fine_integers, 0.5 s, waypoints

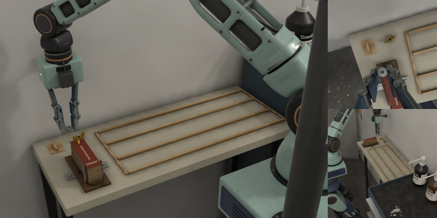R 535 330 107, 1 0 -100, -1 -100 0, 21. Base. Camera -452 579 738, 76 -41 -51, -48 -88 -1
53502,32956,10652,31400,-115,163,2092,0,0,0

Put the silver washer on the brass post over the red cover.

51356,31736,9676,31354,-112,41,1218,-14,-15,0
